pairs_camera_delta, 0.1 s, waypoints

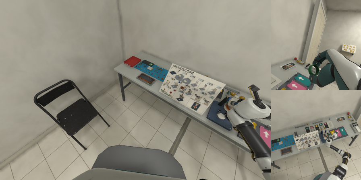R 701 122 470, 70 33 63, 68 -7 -73, 31, tips 15 23 125, 24 69 125, 6 69 125, -10 41 59, -22 41 54. Base. Camera 783, 0 -65 -76

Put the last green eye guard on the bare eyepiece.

position x=-27 y=-11 z=+34 rotation rx=+0.0 ry=-7.1 rz=-9.1 grip=-16 thumb thumb_x=+1 thumb_y=+13 thumb_z=-3 index index_x=+0 index_y=-6 index_z=-1 middle middle_x=-1 middle_y=-6 middle_z=-2 ring ring_x=-1 ring_y=+1 ring_z=-2 little little_x=+0 little_y=+1 little_z=-1 | base forward=+0 left=+0 turn_left=+0.0
